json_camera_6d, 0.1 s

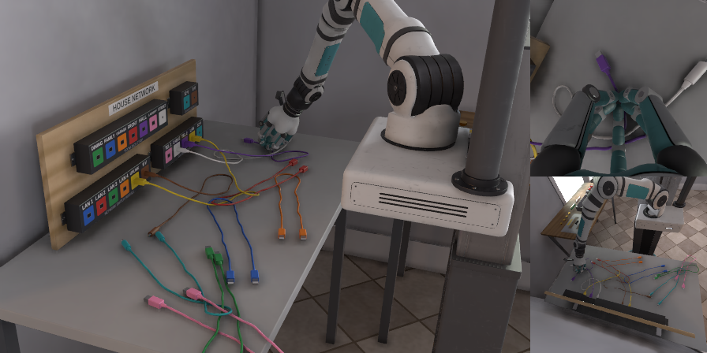R 5 -108 1888, -48 60 64, 64 74 -20, 9, tips 0 -13 144, 11 -4 145, 7 10 144, -8 10 144, -11 -4 145. Base. Camera 707, 3 -91 -41
{"arm": {"position": [0.005, -0.108, 1.888], "rotation": [0.593, -0.317, 0.740, 0.645, 0.738, -0.201], "gripper": 0.009, "thumb": [0.000, -0.013, 0.144], "index": [0.011, -0.004, 0.145], "middle": [0.007, 0.010, 0.144], "ring": [-0.008, 0.010, 0.144], "little": [-0.011, -0.004, 0.145]}, "base": [0.000, 0.000, 0.000]}

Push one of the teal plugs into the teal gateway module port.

{"arm": {"position": [0.004, -0.115, 1.887], "rotation": [0.592, -0.317, 0.740, 0.645, 0.738, -0.200], "gripper": 0.032, "thumb": [0.000, -0.023, 0.147], "index": [0.021, -0.007, 0.147], "middle": [0.015, 0.021, 0.147], "ring": [-0.015, 0.021, 0.147], "little": [-0.022, -0.007, 0.147]}, "base": [0.000, 0.000, 0.000]}
